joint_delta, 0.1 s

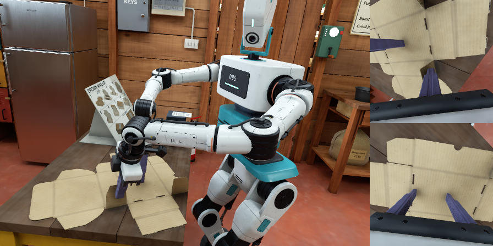R joints 82 7 -97 73 -99 78 -118, 511 3 16, 8 1 -100, -8 100 0, 92. L joints 77 36 -83 70 93 -70 35, 597 171 50, 13 -33 -94, -4 94 -34, 0. Torso joints 325. Base. Camera 680 860 541, -36 -87 -34, -93 35 8

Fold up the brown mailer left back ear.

R487499493494492485499499 L483463496476485519511501 T499 B500500500
